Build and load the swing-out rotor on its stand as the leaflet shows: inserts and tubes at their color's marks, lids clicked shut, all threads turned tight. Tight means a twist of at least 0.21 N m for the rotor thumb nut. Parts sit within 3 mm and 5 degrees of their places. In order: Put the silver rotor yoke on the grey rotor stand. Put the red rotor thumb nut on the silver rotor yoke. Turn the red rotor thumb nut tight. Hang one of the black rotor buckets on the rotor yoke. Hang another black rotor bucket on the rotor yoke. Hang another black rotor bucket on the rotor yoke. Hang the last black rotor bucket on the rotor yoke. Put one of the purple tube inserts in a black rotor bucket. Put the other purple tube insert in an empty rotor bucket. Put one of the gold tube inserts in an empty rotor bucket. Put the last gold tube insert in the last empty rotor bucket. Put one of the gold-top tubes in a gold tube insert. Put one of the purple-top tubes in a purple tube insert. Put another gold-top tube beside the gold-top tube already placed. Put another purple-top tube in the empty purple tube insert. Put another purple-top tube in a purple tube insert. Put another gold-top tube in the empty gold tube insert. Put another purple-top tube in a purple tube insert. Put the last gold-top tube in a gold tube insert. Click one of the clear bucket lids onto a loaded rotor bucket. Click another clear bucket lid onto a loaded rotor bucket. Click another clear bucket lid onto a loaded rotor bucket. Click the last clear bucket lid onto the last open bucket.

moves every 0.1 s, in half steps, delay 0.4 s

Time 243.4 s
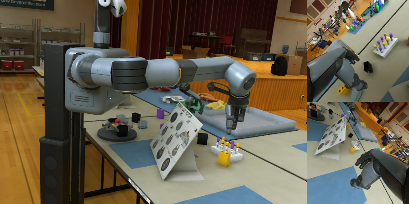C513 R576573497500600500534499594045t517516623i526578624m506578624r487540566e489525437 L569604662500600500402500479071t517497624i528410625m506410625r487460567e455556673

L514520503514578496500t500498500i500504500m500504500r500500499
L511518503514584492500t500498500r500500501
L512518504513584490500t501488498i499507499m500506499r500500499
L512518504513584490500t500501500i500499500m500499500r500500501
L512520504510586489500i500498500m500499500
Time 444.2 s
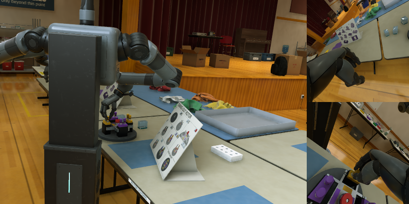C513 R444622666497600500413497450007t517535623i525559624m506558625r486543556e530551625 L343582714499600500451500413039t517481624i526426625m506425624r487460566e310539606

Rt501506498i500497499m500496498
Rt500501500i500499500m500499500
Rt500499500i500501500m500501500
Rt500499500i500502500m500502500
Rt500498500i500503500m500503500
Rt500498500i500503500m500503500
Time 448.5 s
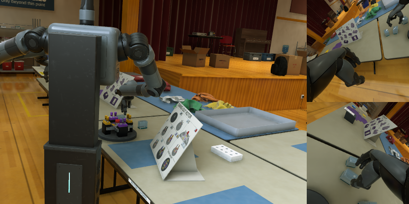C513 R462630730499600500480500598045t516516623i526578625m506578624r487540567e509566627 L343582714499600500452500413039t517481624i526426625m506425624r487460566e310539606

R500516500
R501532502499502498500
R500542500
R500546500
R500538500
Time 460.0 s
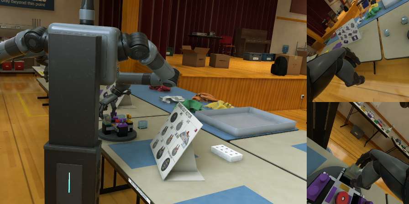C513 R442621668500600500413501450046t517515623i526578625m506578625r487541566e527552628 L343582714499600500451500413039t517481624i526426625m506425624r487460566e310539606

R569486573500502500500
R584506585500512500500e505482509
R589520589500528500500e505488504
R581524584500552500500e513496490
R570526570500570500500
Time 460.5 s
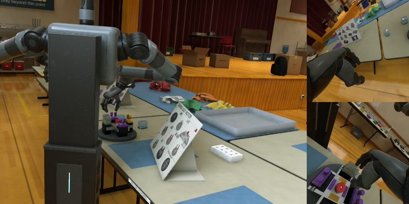C513 R451612678500600501413501451046t516515623i526578625m506578625r487541566e530546629 L343582713499600500451500413039t517481624i526426625m506425624r487460566e310539606

R562524561502582499500
R556524555502586499500
R551524551502586499500
R550528552502586499500
R551530553503582501500
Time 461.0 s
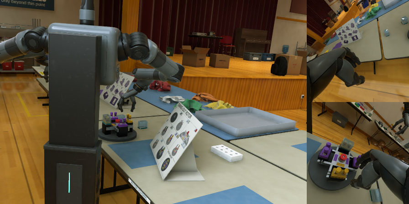C513 R471617697500600500400500492046t516515623i526578625m506578625r487541566e532545628 L343582714499600500451500413039t517481624i526426625m506425624r487460566e310539606

R552532555503576501500
R549532550503560501500e489518497
R544530546503542501500e484516508
R531524535502524499500
R519518524502512499500
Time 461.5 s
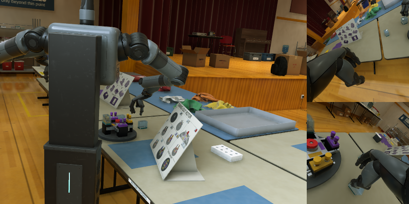C513 R486624712500600499424501565046t516515623i526578625m506578625r487541566e537547620 L343582714499600500451500413039t517481624i526426625m506425624r487460566e310539606

R506510510
R504502502
hold
R499500498
hold
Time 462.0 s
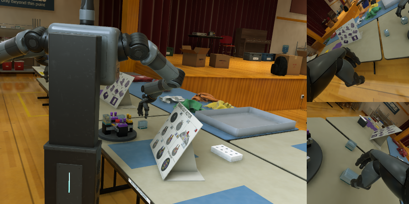C513 R495631722500600500446500584046t516515623i526578625m506578625r487541566e533551622 L343582714499600500451500413039t517481624i526426625m506425624r487460566e310539606

hold
R498510501
R498524501
R500538500
R500548500
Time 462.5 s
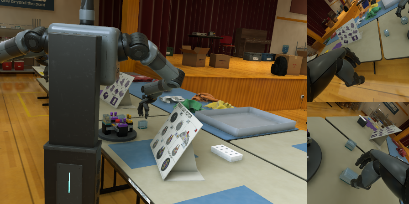C513 R495631722500600500445500584046t516515623i526578625m506578625r487541566e533551622 L343582714499600500451500413039t517481624i526426625m506425624r487460566e310539606

R500540500
R500524500
R500512500
hold
hold
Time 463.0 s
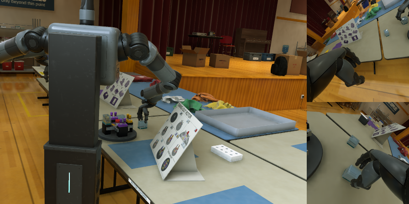C513 R495641722500600500445500584046t516515623i526578625m506578625r487541566e528555624 L343582714499600500451500413039t517481624i526426625m506425624r487460566e310539606

Rt500502500i500498500m500498500
Rt500507500i499493500m500493500
Rt500512500i499488500m500488500
Rt500506500i499495500m500495500
Rt501513498i500495499m500495498r500500499
Rt503528491i499488496m500489495r500500497
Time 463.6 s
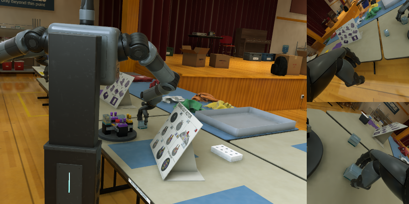C513 R495642722500600500445500584045t516516623i526578625m506577625r487541566e527556624 L343582714499600500451500413039t517481624i526426625m506425624r487460566e310539606

Rt505540484i498481494m500482492
R500490500r500500497
R499476498t505539483i498478493m500478491r500500497
R497450490502502499500
R493426481503502501500r500500497
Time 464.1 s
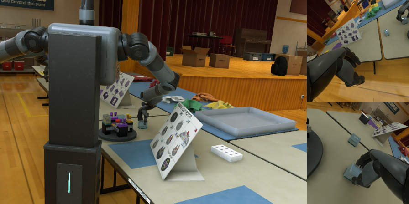C513 R495642722500600500445500584030t516524623i526571625m506571624r487541564e527556624 L343582714499600500451500413039t517481624i526426625m506425624r487460566e310539606

R484412461503502501500
R473406439504502500500r500501497
R463410419506500499500
R458420406507500500500
R454432400505502501500r500501498
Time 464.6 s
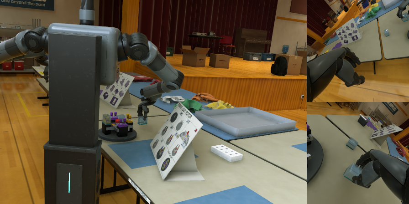C513 R494632720500600501446499584029t516525623i526571625m506571624r487541561e533553620 L343582714499600500451500413039t517481624i526426625m506425624r487460566e310539606

R452442393504502500500
R450454390506502499500
R448464386507502500500
R450482390504502500500e508506435
R452498396504500500500
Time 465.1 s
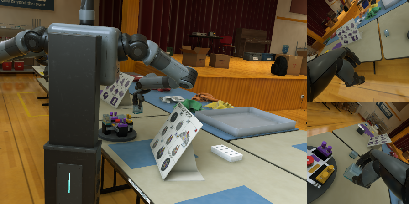C513 R483608696501600508448493585029t516525623i526571625m506571624r487542557e549547598 L343582714499600500451500413039t517481624i526426625m506425624r487460566e310539606

R460512414503500501500
R470524434
R481526460500500500500
R488522477
R497512490
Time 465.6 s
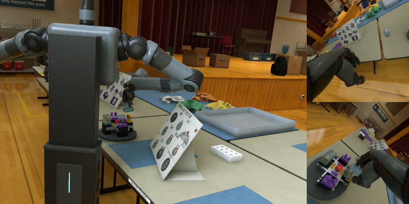C513 R471602669502599514449489585029t516525623i526571625m506571624r486542556e550548582 L343582713499600500451500413039t517481624i526426625m506425624r487460566e310539606

hold
R500502500
hold
hold
R502512499
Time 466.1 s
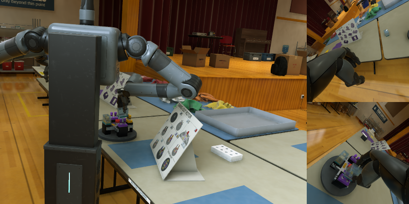C513 R466607659502599515449488585029t516525623i526571625m506571624r486542556e547553574 L343582714499600500451500413039t517481624i526426625m506425624r487460566e310539606

R503526498501498502500
R502538499
R502542499
R500532500
R500522500
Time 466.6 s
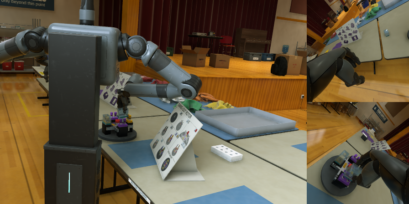C513 R466608659502599515449488585029t516525623i526571625m506571624r486542556e547553574 L343582714499600500451500413039t517481624i526426625m506425624r487460566e310539606

R500514500
R500510500
R501506502
R502502503
R503502505
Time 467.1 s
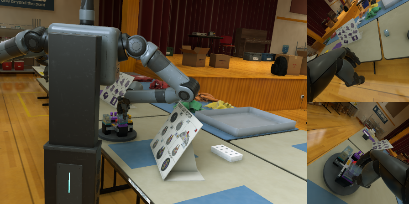C513 R467617659501599515449488585029t516525623i526571625m506571624r486542556e545557572 L343582714499600500451500413039t517481624i526426625m506425624r487460566e310539606

R503502505
R502504503
R501506502
R499506503494500501500
R499506505487500501500
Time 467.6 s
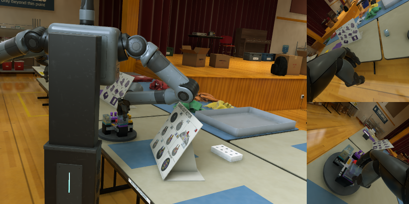C513 R467619660501599515449487585029t516525623i526571625m506571624r486542556e544557572 L343582714499600500451500413039t517481624i526426625m506425624r487460566e310539606

R501506509482500501500
R501506509479500501500
R500502504487500501500
hold
R500498500
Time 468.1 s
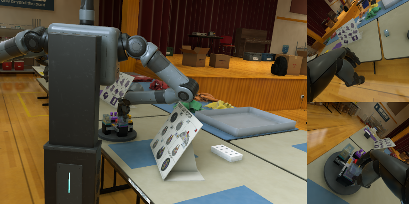C513 R467621661500600509449493586029t516525623i526571625m506571624r486542556e545557577 L343582713499600500451500413039t517481624i526426625m506425624r487460566e310539606

hold
hold
R500508500
R500514500
R500518500
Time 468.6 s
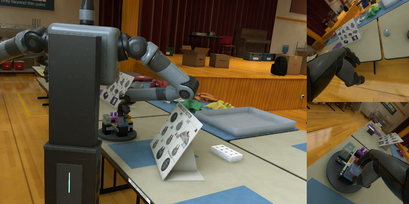C513 R467621661500600501449499586029t516525623i526571625m506571624r486542556e546556581 L343582714499600500451500413039t517481624i526426625m506425624r487460566e310539606

R502526499
R502530499497502499500
R503534501t506540483m500480492
hold
R503530498
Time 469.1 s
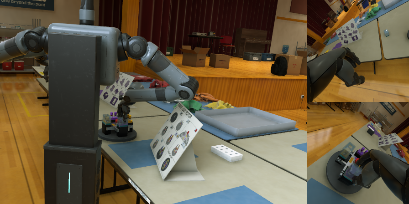C513 R467622661499600502449498586029t516524623i526570624m506570624r486542556e545556581 L343582713499600500451500413039t517481624i526426625m506425624r487460566e310539606

R503512498e504494502
R504494500
R503484501
R502476499
R500480496
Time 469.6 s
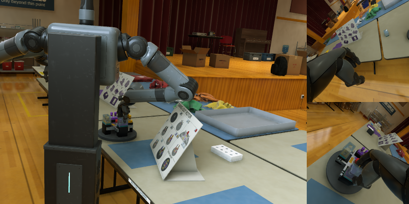C513 R466622662499600502449498586029t515524623i526569624m506569624r486542556e545557581 L343582713499600500451500413039t517481624i526426625m506425624r487460566e310539606

L501498497
R500498500
R501498502
hold
hold
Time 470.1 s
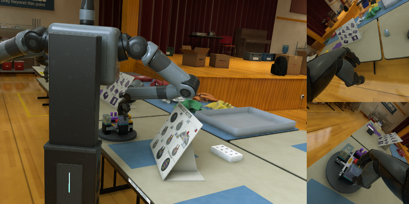C513 R467619661500600500449500586029t516524623i526570624m506570624r486542556e547554582 L343582714499600500452500413039t517481624i526426625m506425624r487460566e310539606

hold
hold
R498500501 L499500498
R498500501
R498506501
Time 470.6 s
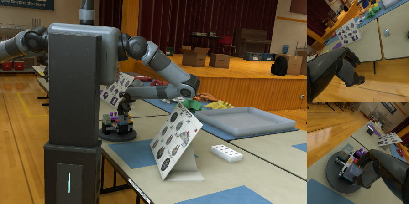C513 R467619661500600500449500586029t516524623i526570624m506570624r486542556e547554582 L343582714499600500451500413039t517481624i526426625m506425624r487460566e310539606

R498512501
R498514501
R500510500
R500506500
hold
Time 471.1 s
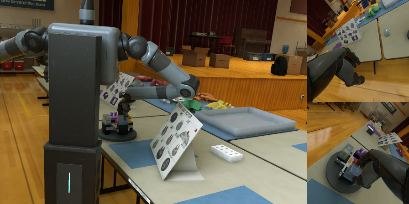C513 R467619662500600500449500586029t516524623i526570624m506570624r486542556e546555582 L343582714499600500451500413039t517481624i526426625m506425624r487460566e310539606

hold
R499502498t505535488i499482495m500482494
Rt502515497i499492499m500492498
R502500499t500499500i500501500m500501500
hold
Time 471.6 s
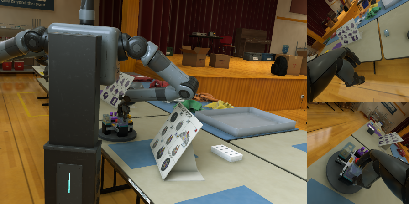C513 R467622662500600500449499586029t516524623i526570624m506570624r486542556e545556582 L343582714499600500451500413039t517481624i526426625m506425624r487460566e310539606

Rt500499500i500502500m500502500
Rt500499500i500502500m500502500
Rt500496500i500504500m500504500r500500501
Rt501492500i501507500m500507500r500499505
Rt501495500i500505500m500505500r500497506
Ri500502500m500502500r500498507
Rt501501500m500499500r500499505
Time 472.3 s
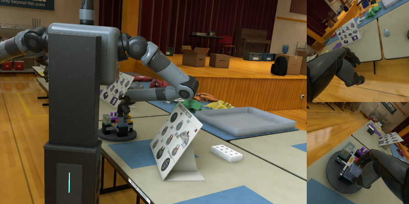C513 R467622662500600500449499586035t515521623i526572625m506573625r486542556e545556582 L343582714499600500451500413039t517481624i526426625m506425624r487460566e310539606

Rr500500504 L500500500
hold
R500498500
Rr500500501
R500490500
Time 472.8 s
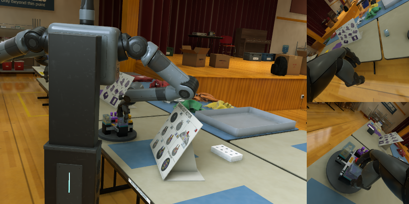C513 R467622662500600500449500586046t516515623i526578625m506578625r487540564e545556582 L343582714499600500451500413039t517481624i526426625m506425624r487460566e310539606

R497476499
R493456500
R484438500
R462420502
R441410503
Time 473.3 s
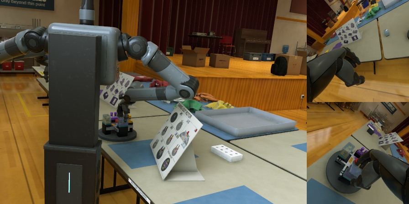C513 R467619662500600500449499586045t517516623i526578625m506577625r487540567e546555582 L343582714499600500451500413039t517481624i526426625m506425624r487460566e310539606

R429414503
R427422502499498498500
R434442502
R444460503
R459478501
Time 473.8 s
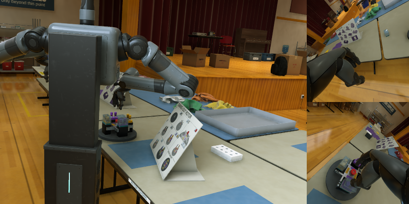C513 R455598662500600501450499586045t517516623i526578625m506577625r487540567e544557592 L343582714499600500451500413039t517481624i526426625m506425624r487460566e310539606

R474492499
R486498499
hold
hold
hold
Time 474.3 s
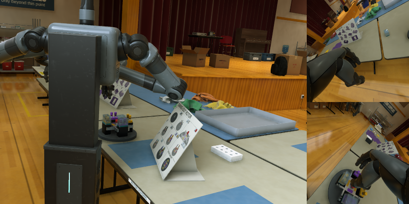C513 R442589662500600500449500586045t517516623i526578625m506577625r487540567e535562604 L343582714499600500452500413039t517481624i526426625m506425624r487460566e310539606

hold
B500500497
B501500488
B502500473
R503502501e504494502 L504500502 B502500457
R505502501 L507500503 B503500444
R507500500500502500500 B504500435
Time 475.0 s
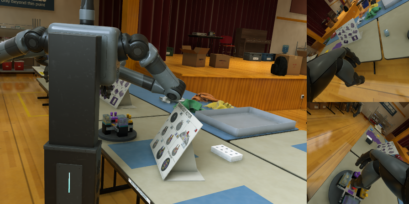C513 R441589662500600500449500586045t517516623i526578625m506577625r487540567e534563604 L343582714499600500451500413039t517481624i526426625m506425624r487460566e310539608

L504498500 B504500430
B504500428
B504500430
B504500436
B503500445
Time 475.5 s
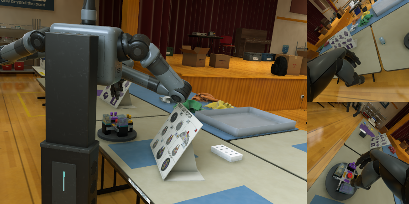C513 R458589661501600500464500593045t517516623i526578625m506577625r487540567e540562589 L369582728499600500438500422039t517481624i526426625m506425624r487460566e319539627

B503500457
R497500499 L497500499 B502500472
L496500500 B501500487
R496500500500498500500 L493500500 B500500493
R496498500 B500500484
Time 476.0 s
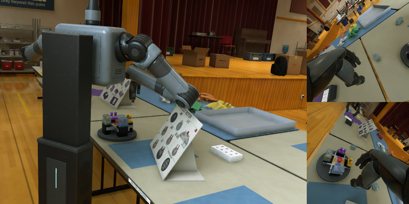C513 R481589653500600500489500599045t517516623i526578625m506577625r487540567e543563562 L413582739499600500420499440039t517481624i526426625m506425624r487460566e339539655

L500500500 B500500468
R504500500 B500500453
L509498499 B500500442
R505500497500502500500 L506498499 B500500434
R501500497 B500500428
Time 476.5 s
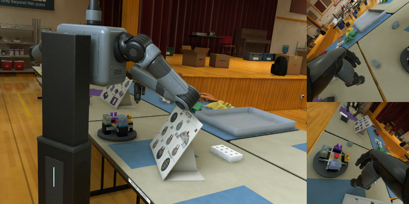C513 R487589649500600500495500600045t517516623i526578625m506577625r487540567e543563555 L424582741499600500416500445039t517481624i526426625m506425624r487460566e345539661

L499500498 B500500427
B500500427
B500500431
B500500437
B500500446
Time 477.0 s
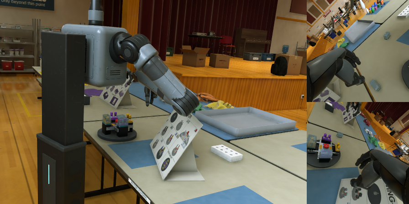C513 R506589633500600500521500598045t517516623i526578625m506577625r487540567e535563525 L468582737499600500405500468039t517481624i526426625m506425624r487460566e375539681

B500500457
L496498500 B500500471
R497498502 B500500486
R498500504500498500500 L495500503
hold
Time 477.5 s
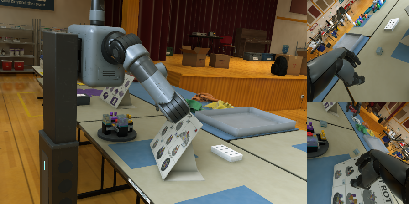C513 R519589614500600500542500591045t517516623i526578625m506577625r487540567e525563505 L505582724499600501401499490039t517481624i526426625m506425624r487460566e398539690

hold
L500500500
hold
hold
hold
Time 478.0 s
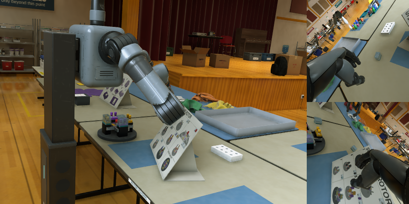C513 R521589610500600500546500589045t517516623i526578625m506577625r487540567e521563500 L513582720500600501400500495039t517481624i526426625m506425624r487460566e404539691

L500502500t500501500
L509510495500498500500t500503500i500497500m500497500
L521522488500494500500
L540544478500486500500
L560568468500476500500
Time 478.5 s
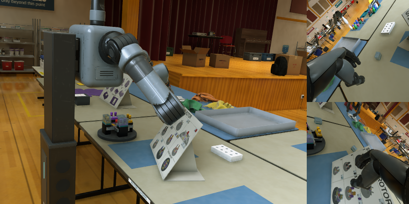C513 R521589610500600500546500589045t517516623i526578625m506577625r487540567e522563500 L513582720500600501400500495039t517481624i526426625m506425624r487460566e404539691

L574584460500466500500
L583594455502458499500
L586596453502454499500
L587596450502452499500
L585592451503454498500
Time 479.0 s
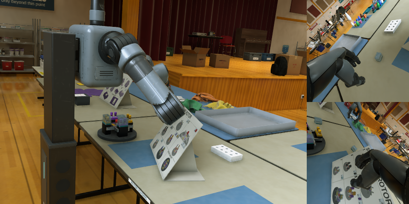C513 R521589610500600500546500589045t517516623i526578625m506577625r487540567e522563500 L523594715499600500402499481044t517483624i526423625m506422624r487460566e414549688

L578588455503460498500
L568576462502470499500
L552558471502480499500
L534538479502488499500
L519524489502492499500
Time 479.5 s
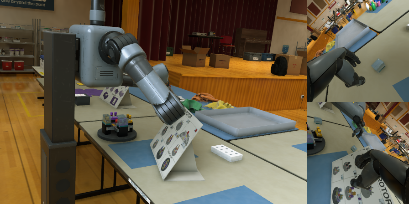C513 R521589610500600500546500589045t517516623i526578625m506577625r487540567e522563500 L543617704499600500416499446044t517484624i526423625m506422624r487460566e434564676

L509510495
hold
hold
hold
L498516501
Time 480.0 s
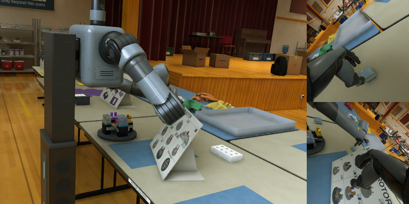C513 R521589610500600500546500589045t517516623i526578625m506577625r487540567e522563500 L556631697499600501427500432044t517484624i526423625m506422624r487460566e450567664

L498530501
L498542501
L500546500
L500536500
L500522500
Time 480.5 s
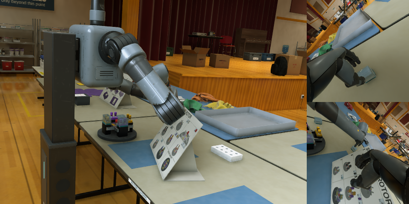C513 R521589610500600500546500589045t517516623i526578625m506577625r487540567e522563500 L556634697500600501427500432044t517484624i526423625m506422624r487460566e451567663

hold
L500502500
hold
hold
Lt500496500i500503500m500503500
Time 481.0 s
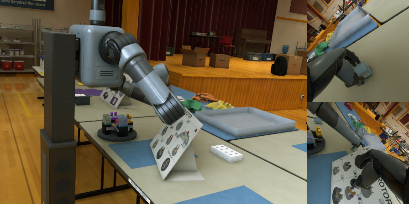C513 R521589610500600500546500589045t517516623i526578625m506577625r487540567e522563500 L556643697500600501427500432044t517484624i526423625m506422624r487460566e454568660

Lt500491500i499509500m500508500
Lt500489500i499512500m500512500
Lt500495499i500503499m500502499
Lt502482496i500507498m500506498r500500498
Lt504466488i499514495m500512494r500500497
L500498500t505460483i498520494m500518493
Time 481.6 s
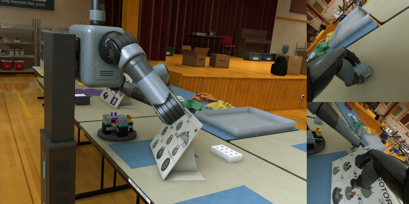C513 R521589610500600500546500589045t517516623i526578625m506577625r487540567e522563500 L556643697500600501427500432034t517478624i526428625m506427625r487460566e454568659

L500486500t505462484r500500497
L495472499t505461483i498522493m500520492r500500497
L474458495502502499500
L446446492502504499500r500500497
L416438488502506499500e391514540
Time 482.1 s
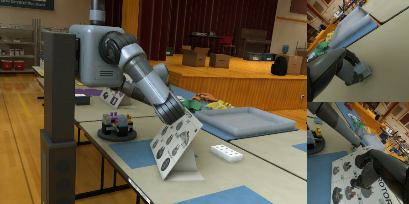C513 R521589610500600500546500589045t517516623i526578625m506577625r487540567e522563500 L556642697500600501427500432029t516475623i526429624m506428624r487460563e454568659

L393434485504508500500e372508539
L381438480506508499500r500499498e366500529
L377440478506510499500
L375442479506512499500
L374448480507512500500r500499499
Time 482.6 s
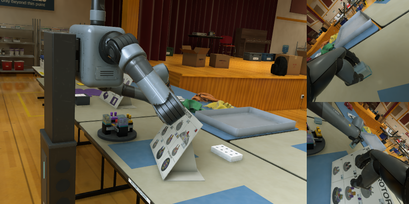C513 R521589610500600500546500589045t517516623i526578625m506577625r487540567e521562500 L542629694501600503425503434029t516475623i526429624m506428624r487460559e437571666

L372454481507510500500
L371458479506510499500e366432494
L374464477504510500500
L380474479504508500500
L399488484504506500500
